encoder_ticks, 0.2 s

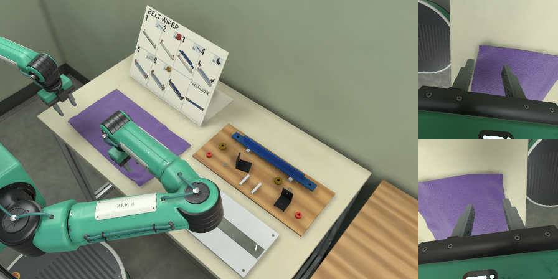R joints 99 45 -101 132 -95 81 -4, 436 -153 76, 11 1 -99, -99 -1 -11, 48. L joints 92 57 -93 134 -97 87 -13, 434 222 74, 10 0 -100, 100 0 10, 48. Torso joints 589. Base. Camera 63 -837 1131, 45 42 -79, 67 -74 -1
3174,2563,898,3549,966,2973,2002,48,3091,2701,984,3570,950,3033,1898,48,589,0,0,2048

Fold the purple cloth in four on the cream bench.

3169,2564,894,3550,959,2970,2002,48,3086,2700,981,3568,942,3030,1898,48,589,0,0,2048
